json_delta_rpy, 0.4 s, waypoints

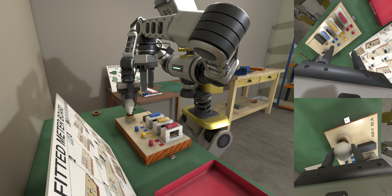R 358 -42 931, 1 -1 -100, -99 -14 -1, 51. L 309 141 1060, 0 0 -100, 65 76 0, 55. Base. Camera 462 669 1183, -26 -92 -29, -96 28 -2

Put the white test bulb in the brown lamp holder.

{"right": {"position": {"x": -0.5, "y": 1.7, "z": -3.4}, "rotation": {"roll": 0.0, "pitch": -0.1, "yaw": 6.8}, "grip": 0.60}, "left": {"position": {"x": 0.6, "y": 0.1, "z": -0.4}}, "base": {"forward": -0.1, "left": 0.0, "turn_left": 0.0}}
